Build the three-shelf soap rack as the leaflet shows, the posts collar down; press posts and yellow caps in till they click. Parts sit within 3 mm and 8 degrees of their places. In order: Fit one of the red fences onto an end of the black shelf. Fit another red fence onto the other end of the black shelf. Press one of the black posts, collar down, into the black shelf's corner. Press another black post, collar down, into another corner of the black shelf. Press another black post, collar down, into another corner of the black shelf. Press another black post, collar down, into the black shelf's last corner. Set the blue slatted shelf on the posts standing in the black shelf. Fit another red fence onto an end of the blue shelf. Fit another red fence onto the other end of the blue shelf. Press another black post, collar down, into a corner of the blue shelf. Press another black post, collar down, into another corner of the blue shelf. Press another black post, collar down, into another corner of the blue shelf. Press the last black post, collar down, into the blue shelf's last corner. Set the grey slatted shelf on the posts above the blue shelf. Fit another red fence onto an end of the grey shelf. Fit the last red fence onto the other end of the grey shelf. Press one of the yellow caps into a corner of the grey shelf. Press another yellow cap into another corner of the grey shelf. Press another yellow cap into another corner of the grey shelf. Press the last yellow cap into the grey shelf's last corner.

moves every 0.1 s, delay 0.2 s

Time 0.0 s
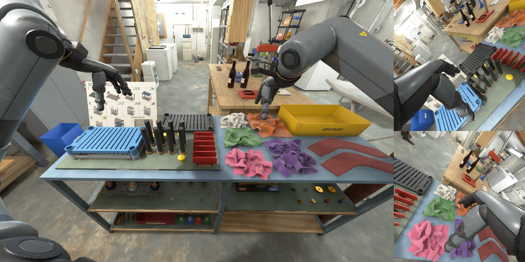C537 R559557363500600499526501597096t517487622i529606624m506607625r482607621e608540276 L432546357499600500474500403096t517513622i529394623m506393625r482393621e383561286 E515538

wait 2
Rr501490501
Rr504458495
Rr505437468
Rr503451449
Rr501479456
Rr500497478
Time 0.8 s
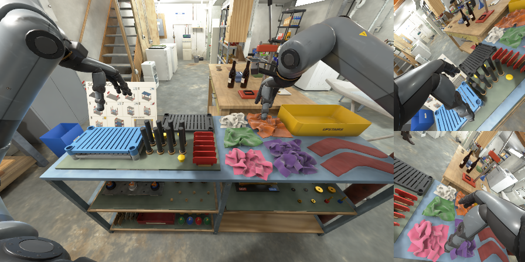C537 R559557363500600499526501597096t517487622i529606624m506607625r487549601e608540276 L432546357499600500474500403096t517513622i529394623m506393625r482393621e383561286 E515538

Rr500500492
Rr500500497
Lm500502500
Lm500519499r501511502
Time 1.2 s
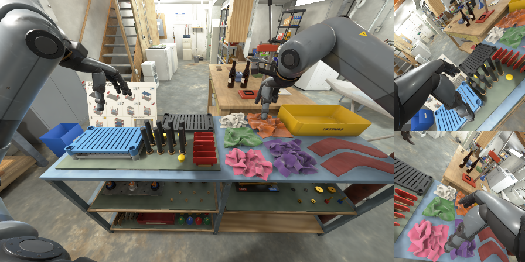C537 R559557363500600499526501597096t517487622i529606624m506607625r487540567e608540276 L432546357499600500474500403096t517513622i529394623m506393625r482393621e383561286 E515538

Lm500544486r504542495
Li500501500m500554464r505562468
Lm500540458r503550450
Lm500517471r501522458
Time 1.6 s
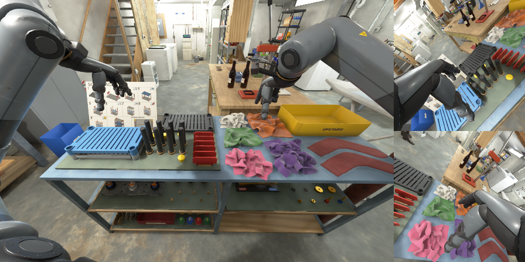C537 R559557363500600499526501597096t517487622i529606624m506607625r487540567e608540276 L432546357499600500474500403079t517513622i529395624m506439608r486439612e383561286 E515538

hold
Lm500501494r500501493
Lm500500495r500499495
R500498500 L500498500
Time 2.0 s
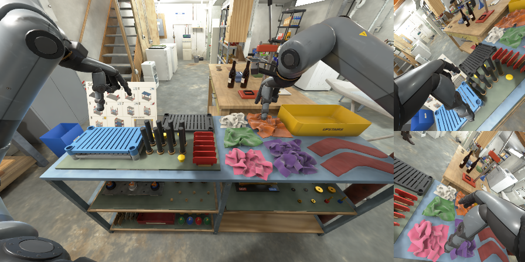C537 R559557363500600499526501597096t517487622i529606624m506607625r487540567e608540276 L432546357499600500474500403071t517513622i529395624m506456578r487461570e383561286 E515538

R500494500e500494500 L500494500e500494500
R500489500e500489500 L500489500e500489500
R500484499e500484500 L500484499e500484500
R500479499e500481500 L500479499e500480500
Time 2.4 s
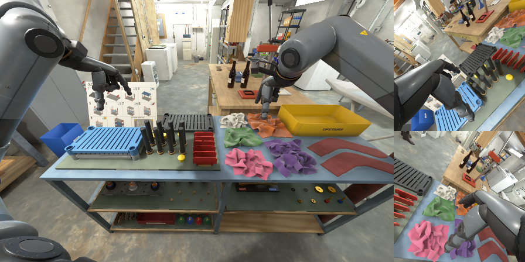C537 R559556363500600499526501597096t517487622i529606624m506607625r487540567e607540276 L432545357499600500474500403071t517513622i529395624m506456575r487460567e383560286 E515538

R500475500e499477500 L500475500e500476501
R500478500e499480500 L500478500e500479501
R501484500e500485500 L500484500e500485500
R500485500e500485500 L500484500e501484499
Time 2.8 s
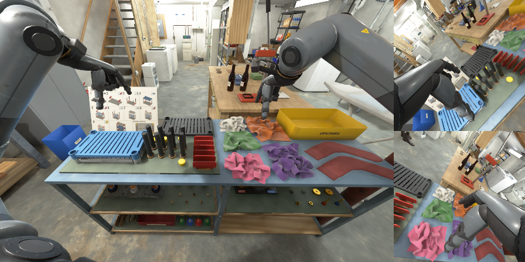C537 R559554363499600499526501597096t517487622i529606624m506607625r487540567e607538276 L432543357499600500474500403071t517513622i529395624m506456575r487460567e383558287 E515538

R500482500e500481500 L500482500e500482500
R500481500e500481500 L500481499e500482500
R500480500e500481500 L500480499e500481500
R500481500e500481500 L500481500e500481500
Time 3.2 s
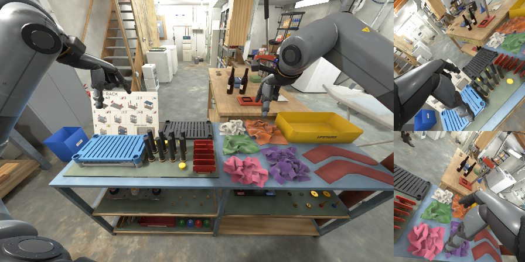C537 R559554363500600499526501597096t517487622i529606624m506607625r487540567e607538276 L432544357499600500474500403071t517513622i529395624m506456575r487460567e383558286 E515538

R500482500e500482500 L500482500e500482500
R500482500e500482500 L500482500e500482500
R500482499e501482500 L500482500e500482500
R500479499e500480500 L500480500e500480500
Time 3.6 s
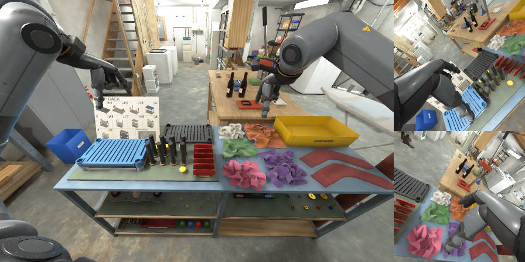C537 R559555363500600499526501597096t517487622i529606624m506607625r487540567e607538276 L432544357499600500474500403071t517513622i529395624m506456575r487460567e383558287 E515538

R500480500e500480500 L500480500e500480500
R500480500e500480500 L500479500e500480500
R500481500e500480500 L500481500e500481500
R500481500e500481500 L500481500e500481499
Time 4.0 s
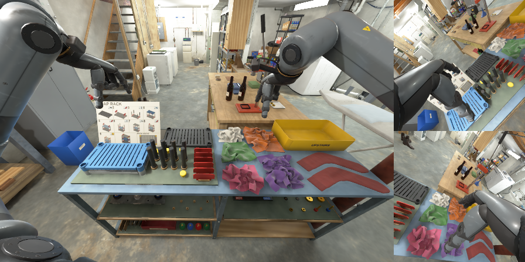C537 R559555363500600499526501597096t517487622i529606624m506607625r487540567e607539276 L432544357499600500474500403071t517513622i529395624m506456575r487460567e383559287 E515538

R501479500e500480500 L500480499e500480499
R500479499e500479500 L500479499e500479500
R500481499e501480499 L500481500e500481500
R500486500e501483499 L500486500e500485499
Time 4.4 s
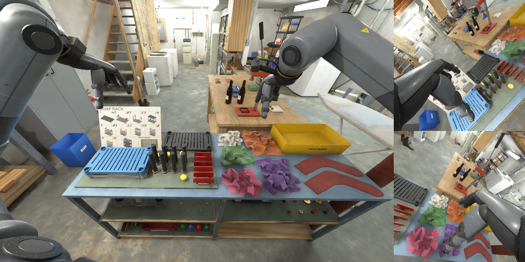C537 R559555363500600499526501597096t517487622i529606623m506607625r487540567e607538276 L432544357499600500474500403071t517513622i529395624m506456575r487460567e383558286 E515538

R500492500e501489499 L500492500e500491499
hold
hold
hold
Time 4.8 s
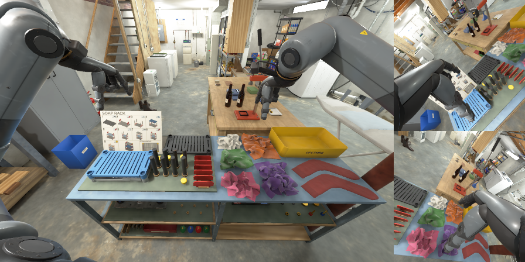C537 R559557363500600499526501597096t517487622i529606623m506607625r487540567e608540276 L432546357499600500474500403071t517513622i529395624m506456575r487460567e383561286 E515538

hold
R500499500
B500500501
B500500506
B500500514
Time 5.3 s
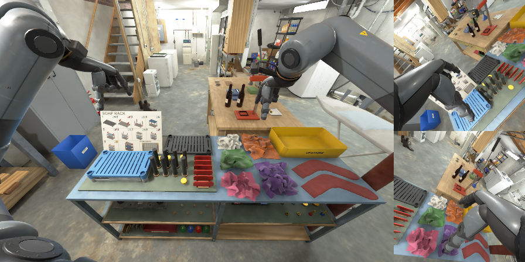C537 R559556363500600499526501597096t517487622i529606623m506607625r487540567e607540276 L432545357499600500474500403071t517513622i529395624m506456575r487460567e383561286 E515538

B500500524
R498499500 B500500533
L498500499 B500500541
L498500499 B500500548
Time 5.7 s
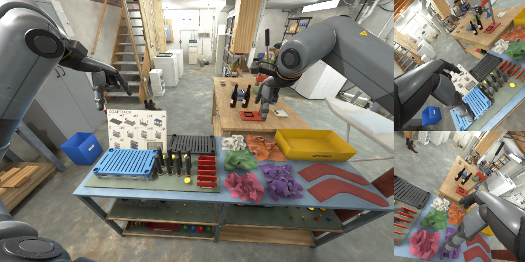C537 R559556363499600499526501597096t517487622i529606624m506607625r487540567e607540276 L432545357499600500474500403071t517513622i529395624m506456575r487460567e382561286 E515538

R498500500 B500500554
L499500499 B500500560
B500500566
B500500571
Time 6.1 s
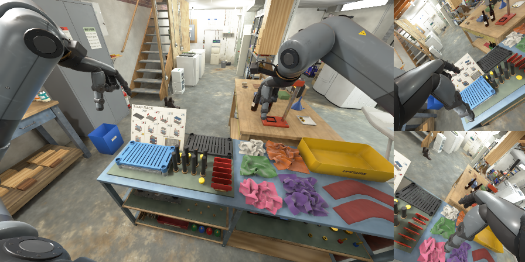C537 R559556363499600499526501597096t517487622i529606623m506607625r487540567e608540273 L432545357499600500474500403071t517513622i529395624m506456575r487460567e384561289 E515538

B500500575
B500500579
L499499499 B500500581
R499499499 B500500581
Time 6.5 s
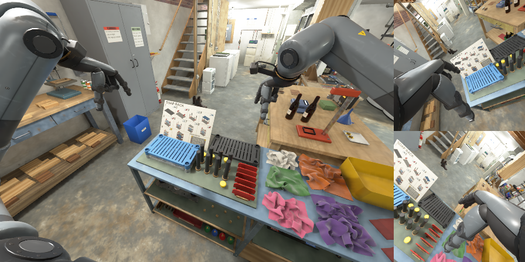C537 R559556363499600499526501597096t517487622i529606624m506607625r487540567e609540273 L432545357499600500474500403071t517513622i529395624m506456575r487460567e385561289 E515538

B500500581
B500500582
B500500580
B500500576
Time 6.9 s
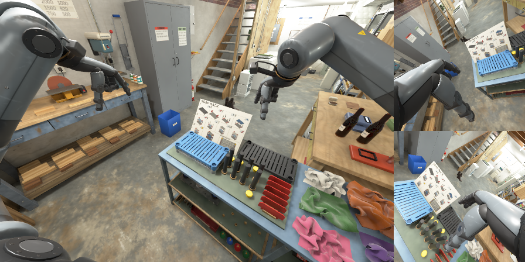C537 R558556363500600499526501597096t517487622i529606623m506607625r487540567e607540276 L432545357499600500474500403071t517513622i529395624m506456575r487460567e383561286 E515538

B500500572
B500500568
B500500563
B500500556
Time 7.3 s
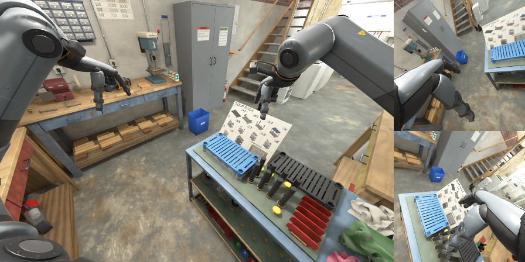C537 R559556363500600499526501597096t517487622i529606623m506607625r487540567e609540273 L432545357499600500474500403071t517513622i529395624m506456575r487460567e385561289 E515538

R501500500 L501500500 B500500548
R502500500 B500500541
L502499500 B500500533
R502500499 B500500525
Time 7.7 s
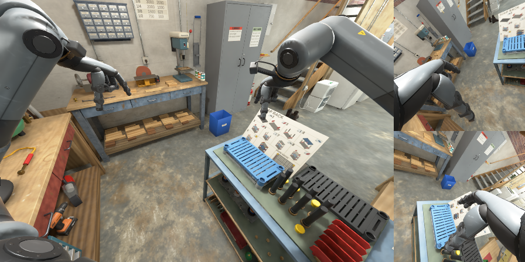C537 R559556363500600499526501597096t517487622i529606624m506607625r487540567e607540276 L432545357499600500474500403071t517513622i529395624m506456575r487460567e383561286 E515538

B500500516
R502500499 L502500500 B500500508
B504500502
B514500499
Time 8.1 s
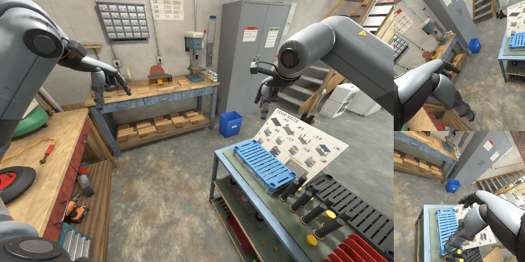C537 R559556363500600499526501597096t517487622i529606624m506607625r487540567e608540276 L432545357499600500474500403071t517513622i529395624m506456575r487460567e383561286 E515538

B527500499
B538500499
B547500500
B553500500
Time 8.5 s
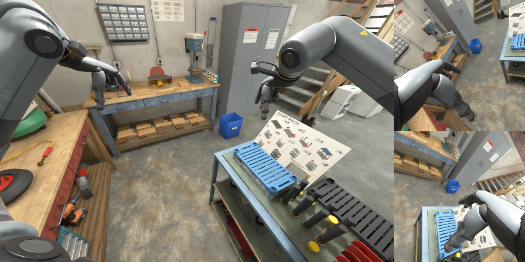C537 R559556363500600500526500597096t517487622i529606623m506607625r487540567e607540274 L432545357499600500474500403071t517513622i529395624m506456575r487460567e382561285 E515538

B558500500
R500499499 B558500500
B555500500
B549500500
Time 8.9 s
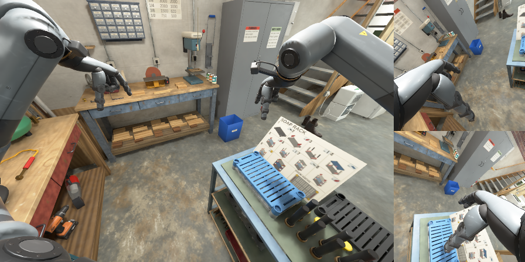C537 R559556363500600499526501597096t517487622i529606624m506607625r487540567e607540276 L432545357499600500474500403071t517513622i529395624m506456575r487460567e383561286 E515538

B541500500
B530500500
B518500500
B507500498
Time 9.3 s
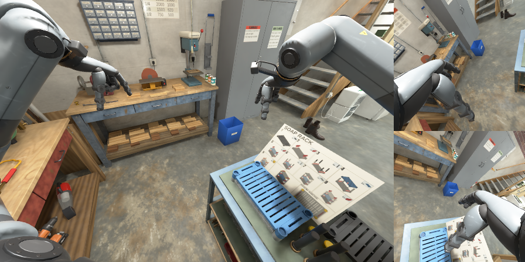C538 R559557363499600499526502597096t517487622i529606623m506607625r487540567e607540274 L432546357499600499474499403071t517513622i529395624m506456575r487460567e382560285 E515538

B502500491
B503500478
R502500499 L502500500 B505500462
B507500449
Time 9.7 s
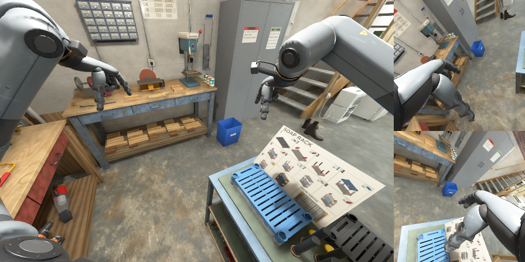C537 R559556363500600500526500597096t517487622i529606623m506607625r487540567e608540279 L432545357500600500474500403071t517513622i529395624m506456575r487460567e383561286 E515538

L505501505 B509499440
R504501501 B511499433
R502499498 L502498498 B511499429
B511499426
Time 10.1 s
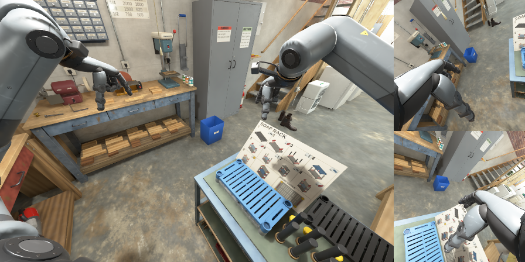C538 R560557363500600499526501597096t517487622i529606623m506607625r487540567e608540275 L432546357499600500474499403071t517513622i529395624m506456575r487460567e383560286 E515538

B511499427
L500500500 B511499431
B510499437
B509499446
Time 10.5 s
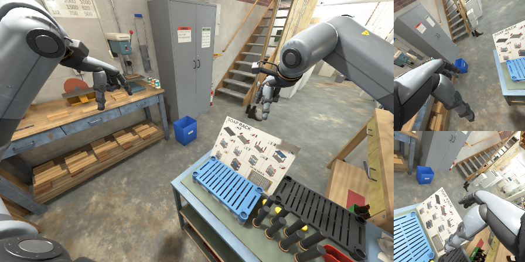C537 R560556363499600499526501597096t517487622i529606623m506607625r487540567e606540278 L433545357499600500474500403071t517513622i529395624m506456575r487460567e381560283 E515538

B507500457
R498499498 L498499497 B505500470
B502500484
R496499500 L496500498
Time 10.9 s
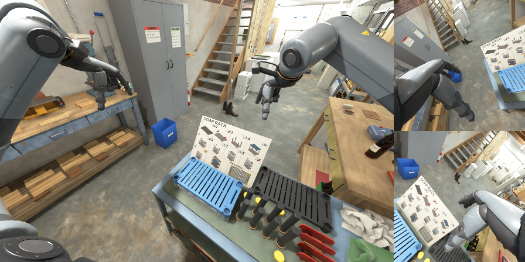C537 R559556363499600499526501597096t517487622i529606623m506607625r487540567e607540276 L432545357499600500474499403071t517513622i529395624m506456575r487460567e382560285 E515538

hold
hold
hold
hold
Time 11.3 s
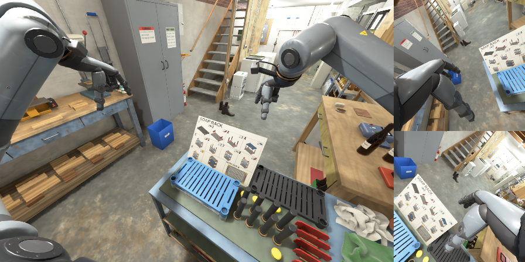C537 R559556363500600499526501597096t517487622i529606623m506607625r487540567e608540276 L432545357499600500474500403071t517513622i529395624m506456575r487460567e383561286 E515538

hold
hold
hold
E499501
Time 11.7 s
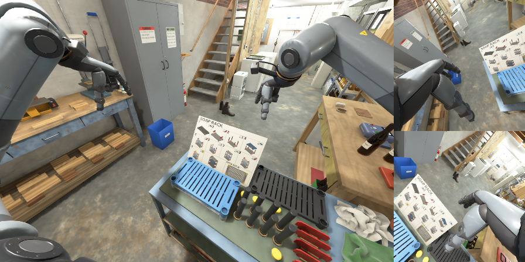C537 R559556363499600499526501597096t517487622i529606623m506607625r487540567e607540276 L432545357499600500474500403071t517513622i529395624m506456575r487460567e383561286 E515538

E483514
E456538
E428563
E415575
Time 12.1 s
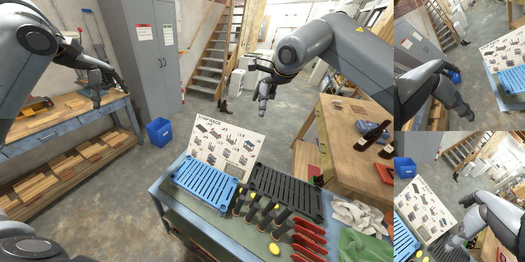C541 R550555367500600499519501598096t517487622i529606623m506607625r487540567e604539284 L424544353499600500481500402071t517513622i529395624m506456575r487460567e379560279 E511541

E424567
E450543
hold
hold
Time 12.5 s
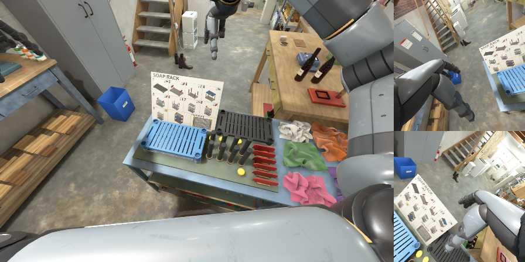C557 R504551381500600499487501599096t517487622i529606623m506607625r487540567e582534319 L389540326499600500513500401071t517513622i529395624m506456575r487460567e371555242 E492557

hold
hold
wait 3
R499500499500500501500
R498501498499501503500
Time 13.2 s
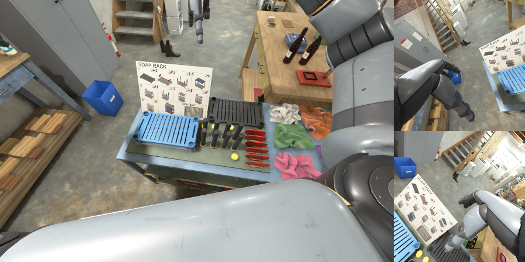C558 R499550381500600499483501599096t517487622i529606623m506607625r487540567e580534322 L386539323499600500517500401071t517513622i529395624m506456575r487460567e371555238 E490559

R496502497498502507500
R493503496496503510500e505503498
R490503494495505513500e507503497
R488502492493506517500e508506497
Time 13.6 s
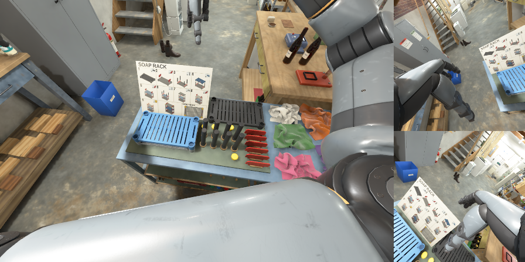C558 R497551380490599496486503599096t517487622i529606623m506607625r487540567e581535322 L386539323499600500517500401071t517513622i529395624m506456575r487460567e371555238 E490559

R487502490491507520500e510507496
R486500488489509523500e512510495
R485497486486511526500e513510494
R485495486483512528500e514511493
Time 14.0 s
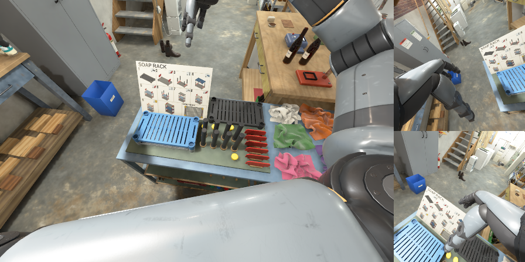C559 R490552375461591486495513599096t517487622i529606623m506607625r487540567e585538320 L386540323499600500517500401071t517513622i529395624m506456575r487460567e371555238 E490559

R486491486480514530500e515512492
R488487487477516532500e517511490
R491483488473517533500e516511489
R495479490469518534500e517511489
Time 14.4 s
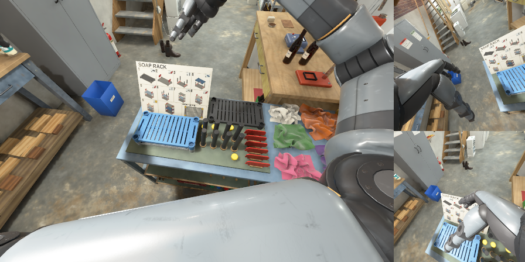C559 R482546368418552477505547588096t517487622i529606623m506607625r487540567e591543316 L386540323499600500517500401071t517513622i529395624m506456575r487460567e371555238 E490559

R499476494464519535500e517511487
R505475498460520535500e517511486
R510476503457520536500e518510484
R516478508454520536500e518509483
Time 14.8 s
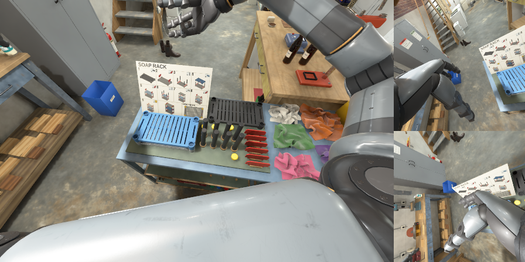C559 R481535366401499490494583556096t517487622i529606623m506607625r487540567e598548311 L386540323499600500517500401071t517513622i529395624m506456575r487460567e371555238 E490559

R522482513451520536500e517508483
R526487517449520536500e516507483
R530493520447519536500e516506481
R533500522446518537500e515505481
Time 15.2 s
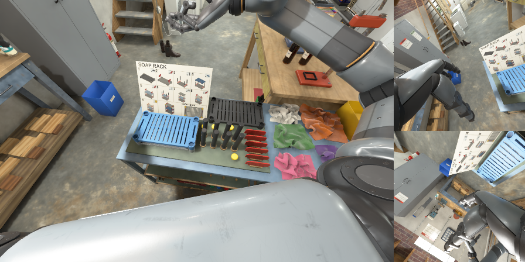C558 R490524374418457539452588497096t517487622i529606623m506607625r487540567e606550304 L386539323499600500516500401071t517513622i529395624m506456575r487460567e371554238 E490559

R535508523446518537500
R537516522445518537500
R537522521447518537500
R537530519448520538500
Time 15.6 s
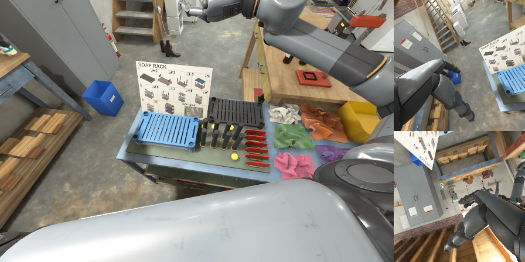C558 R507528385458478588411528464096t517487622i529606623m506607625r487540567e612551295 L386540323499600500517500401071t517513622i529395624m506456575r487460567e371555238 E490559

R536536515450521537500
R536541511452522536500
R536546507454525535500e509493485
R537552503455528533500e508490485
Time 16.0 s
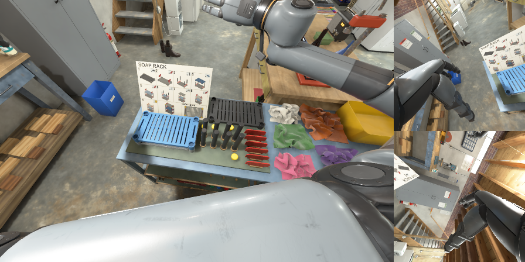C558 R527549393486543589413451510096t517487622i529606623m506607625r487540567e617550287 L386540323499600500517500401071t517513622i529395624m506456575r487460567e371555238 E490559

R538556498457531530500e507490486
R537558491461531524500e506491487
R536557485466531518500e503491490
R533552481471529512500e504491491
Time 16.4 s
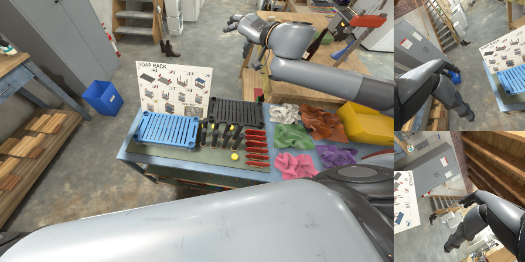C559 R541571391491582557451447569096t517487622i529606623m506607625r487540567e620546281 L386539323499600500517500401071t517513622i529395624m506456575r487460567e371554238 E490559

R530548478475526507500e502492494
R527542476478522503500
R524535476481519501500
R520528478484516499500
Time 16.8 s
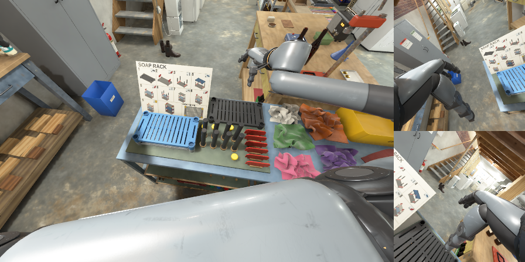C558 R555594380495597524491476597096t517487622i529606623m506607625r487540567e621542278 L386540323499600500517500401071t517513622i529395624m506456575r487460567e371555238 E490559

R517522480487513498500
R513516483490509499500
R509512487493507499500
R505507492496504499500
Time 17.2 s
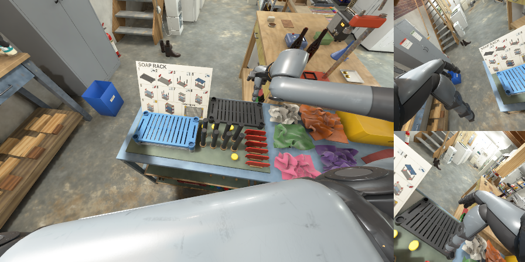C559 R563604370499600504511496599096t517487622i529606623m506607625r487540567e621540276 L386540323499600500517500401071t517513622i529395624m506456575r487460567e371555238 E490559

R502503497498501499500
hold
hold
hold
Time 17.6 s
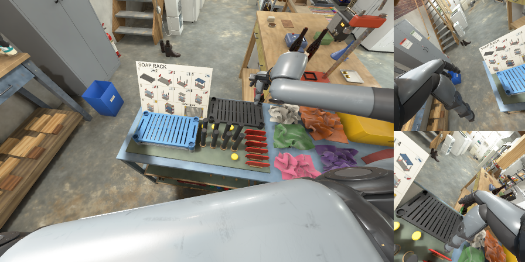C558 R565606368500600500515500599096t517487622i529606623m506607625r487540567e621541277 L386540323499600500517500401071t517513622i529395624m506456575r487460567e371555238 E490559

R501502499t500504501i500497501m500496500 Lt500496501i499509501
R503505498t500509502i499491501m500490500 Lt500491502i499514502
R505509497t500510501i499489501m500488500 Lt500490501i499515501
R507512496t500512501i499488500m500488500 Lt500488500i499513500
R508515495t500512500i499489500m500488500 Lt500488500i499511500
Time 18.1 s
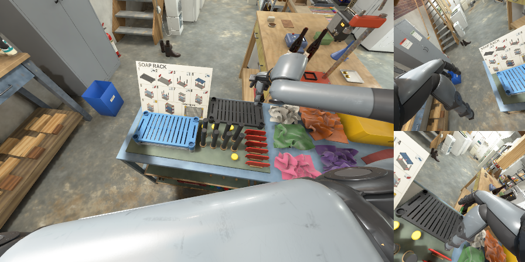C558 R565608368500600500515500599089t517494623i528599625m506600625r487540567e621540276 L386540323499600500517500401058t517506623i528406625m506456575r487460567e371555238 E490559

R509518494t500511500i499489500m500488500 Lt500488500i499511500
R511522492t500511500i499489500m500488500 Lt500487500i499512500
R512525490t500511500i499489500m500488500 Lt500488500i500505500
R513528489t500510500i499488500m500488500 Lt500490500i500505500
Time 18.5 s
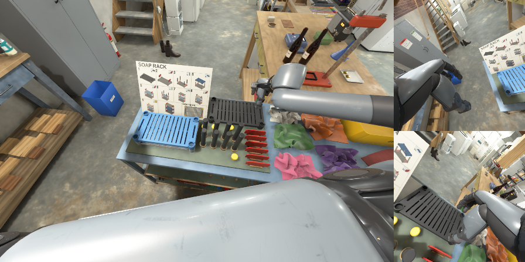C559 R569615365500600500515500599060t517508624i527584625m506584625r487540567e622540274 L386540323499600500517500401036t517491624i526422625m506456575r487460567e371555238 E490559

R512528488t500509500i499489500m500489500 Lt500503500
R511528487t500509500i499494500m500495500 Lt500496499i499512498m500500499r500500499
R511528487t500501499 Lt500499500i500501500m500500501r500499500
R510527487t501512497i499492498m500493498r500500498 Lt500495500m500500501r500500501
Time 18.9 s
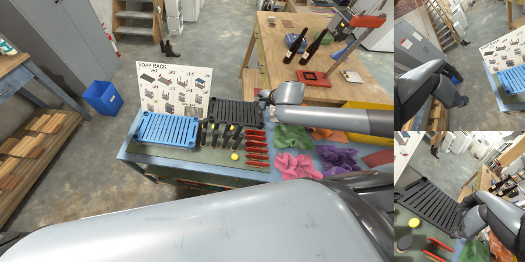C558 R575627360500600500515500599033t517520624i526570625m506570625r487540567e623541271 L386540323499600500517500401025t517484624i526429625m506456575r487460567e371555238 E490559

R509527486t500503500i500499500m500498500r500501500 Lr500500501
R509526487t500507499i500496499m500497499r500500499
R507524488t499497501i500503501m500502501r500500501 Lm500500499
R506522490t499498501e502509497
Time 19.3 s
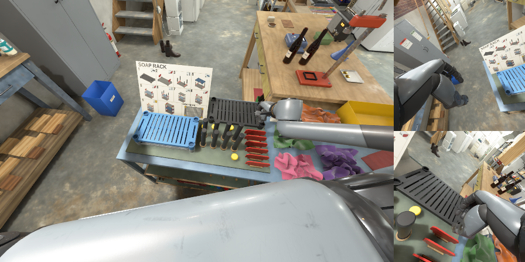C559 R579640354501600500515500599021t518528623i525566624m506566624r487540566e624545269 L386540323499600500517500401020t517479623i526429625m506456576r487460567e371555238 E490559

R505519492
R503513496i500501500m500501500
R501508498499500501500
R500504499
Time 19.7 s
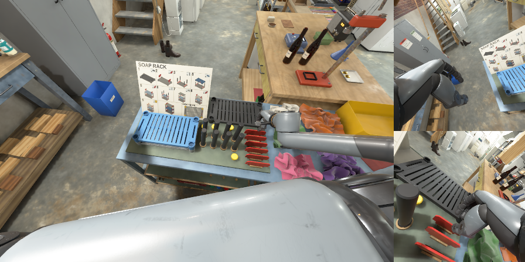C559 R582649350500600500515500599025t517526624i525567625m506567625r487540567e624550267 L386540323499600500517500401020t517479623i526429625m506456575r487460567e371555238 E490559

R500503500
R500503500
R500502500
hold
